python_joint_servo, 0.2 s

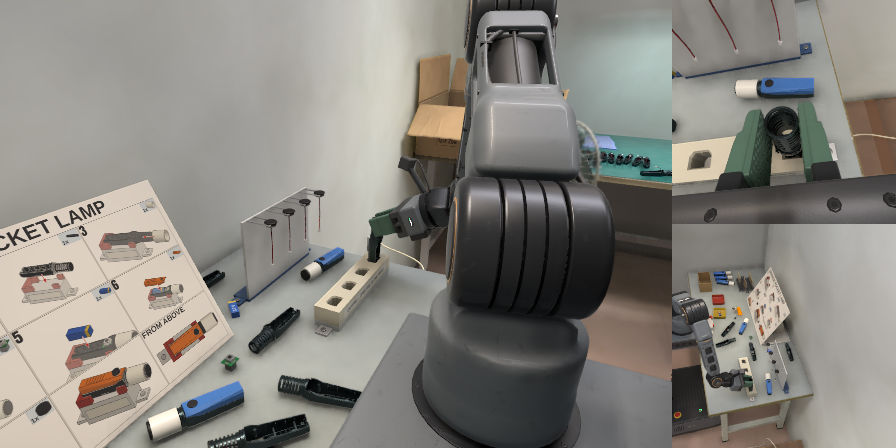R joints 75 49 107 -88 -60 27, 340 -418 126, 90 -1 -43, -1 -100 0, 25. Torso joints 577. Base. Camera 47 375 490, 41 -82 -40, -90 -44 0
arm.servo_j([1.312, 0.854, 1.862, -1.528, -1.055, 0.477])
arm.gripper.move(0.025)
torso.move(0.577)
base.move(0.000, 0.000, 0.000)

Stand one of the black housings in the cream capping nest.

arm.servo_j([1.312, 0.852, 1.863, -1.530, -1.052, 0.480])
arm.gripper.move(0.020)
